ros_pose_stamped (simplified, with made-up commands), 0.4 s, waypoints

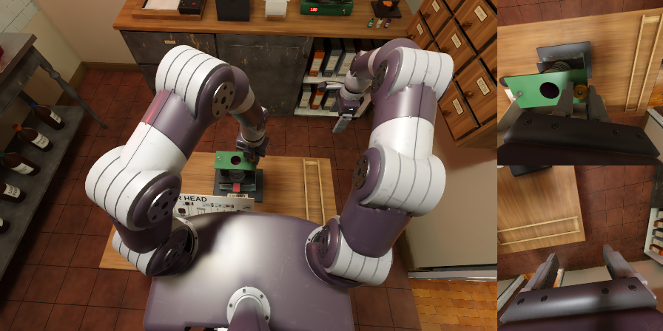R 523 -284 312, 0 0 -100, 100 0 0, 83. L 376 8 261, 0 -1 -100, -28 -96 1, 26. Base. Head 3 63. Camera 6 2 934, 45 2 -89, 5 -100 0
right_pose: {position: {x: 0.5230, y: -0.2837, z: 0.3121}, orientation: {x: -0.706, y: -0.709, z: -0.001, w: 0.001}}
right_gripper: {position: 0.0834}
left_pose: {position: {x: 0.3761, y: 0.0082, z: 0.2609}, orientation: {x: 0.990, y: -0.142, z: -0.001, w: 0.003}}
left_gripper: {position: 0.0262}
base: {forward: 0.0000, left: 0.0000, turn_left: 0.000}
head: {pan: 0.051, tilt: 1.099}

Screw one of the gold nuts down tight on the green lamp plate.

right_pose: {position: {x: 0.5230, y: -0.2838, z: 0.3120}, orientation: {x: -0.706, y: -0.709, z: -0.001, w: 0.001}}
left_pose: {position: {x: 0.3760, y: 0.0083, z: 0.2601}, orientation: {x: 0.999, y: -0.046, z: -0.001, w: 0.002}}
left_gripper: {position: 0.0362}
base: {forward: 0.0000, left: -0.0001, turn_left: 0.000}
head: {pan: 0.050, tilt: 1.097}
